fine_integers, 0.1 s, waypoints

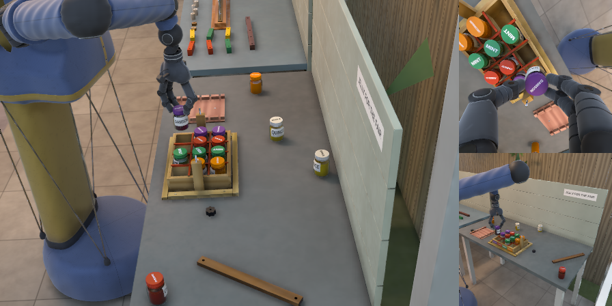R 535 -152 184, 0 0 -100, -93 37 0, 35, tips 0 -30 176, 15 29 178, -15 28 178. Base. Camera 1214 -1734 1185, -25 78 -58, 96 27 -6
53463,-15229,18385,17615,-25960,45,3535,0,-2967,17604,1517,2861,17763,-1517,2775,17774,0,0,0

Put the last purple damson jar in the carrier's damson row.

53508,-15141,14602,17616,-25961,42,2038,0,-1682,17210,1517,1779,17472,-1517,1699,17477,-20,36,1
